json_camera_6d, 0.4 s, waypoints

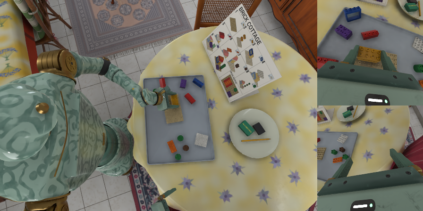R 86 421 794, 70 -13 70, 40 89 -23, 110. L 90 -29 1022, 74 4 67, 18 95 -25, 62. Base. Camera 1039, 1 -25 -97
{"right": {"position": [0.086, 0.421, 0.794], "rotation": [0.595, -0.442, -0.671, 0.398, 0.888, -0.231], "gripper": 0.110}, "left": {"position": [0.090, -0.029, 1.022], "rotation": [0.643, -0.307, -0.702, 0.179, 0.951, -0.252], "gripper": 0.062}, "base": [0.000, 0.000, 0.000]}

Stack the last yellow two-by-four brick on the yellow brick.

{"right": {"position": [0.086, 0.421, 0.794], "rotation": [0.595, -0.441, -0.672, 0.398, 0.888, -0.231], "gripper": 0.110}, "left": {"position": [0.091, -0.025, 1.038], "rotation": [0.651, -0.308, -0.694, 0.180, 0.951, -0.253], "gripper": 0.052}, "base": [0.000, 0.000, 0.000]}
